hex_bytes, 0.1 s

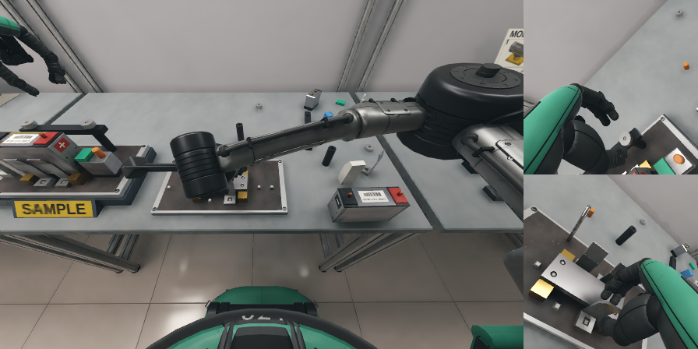R -85 347 244, 1 100 3, 0 -3 100, 20, tips 15 28 124, 24 64 125, 6 64 125, -10 42 57, -22 41 52. L -436 161 359, 0 100 0, -17 0 -98, 36, tips 15 -21 124, 24 -72 125, 7 -72 126, -10 -40 66, -22 -39 59. Base. Head 0 45. Camera 435, 0 79 61, 100 0 0

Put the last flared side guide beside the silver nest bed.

7E5806742800800800B848008008008008008008008008008017FE8168017FF8128008008008008008009E4800800800800800800800800800800800800800800800800800800800800
